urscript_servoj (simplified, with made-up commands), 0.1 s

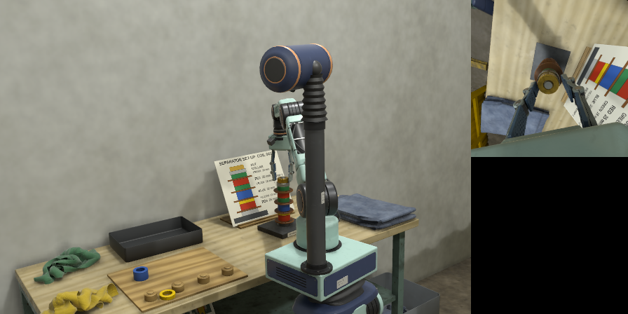R joints 33 46 -7 55 5 79 -157, 539 -376 1107, 0 0 -100, 89 46 0, 59. Torso joints 421. Base. Camera -942 1148 1674, 74 -63 -22, -66 -75 -5
servoj([0.5768, 0.8099, -0.1232, 0.9565, 0.0879, 1.3820, -2.7322])
rq_move(147)
set_torso([0.421])
set_base([0.000, 0.000, 0.0000])

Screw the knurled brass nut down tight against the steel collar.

rq_move(185)
set_base([0.000, 0.000, -0.0003])
